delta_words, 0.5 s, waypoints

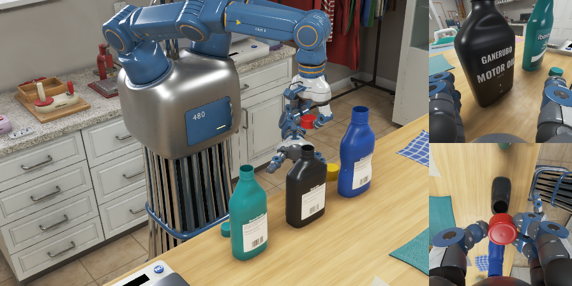R 196 560 1087, 0 100 0, -62 0 79, 28, tips 0 -26 115, 16 25 117, -16 25 117. L 181 759 1176, -8 15 -98, -100 0 8, 115, tips 0 72 116, 15 -71 117, -15 -71 117. Camera 1765, -3 49 87, 100 7 0

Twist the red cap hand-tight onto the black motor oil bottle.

R down 7 close 15t500515492i497487494m503487494 L right 31 down 4 near 59 tipnear 3 cw 6 close 7t500493500i500506500m500506500
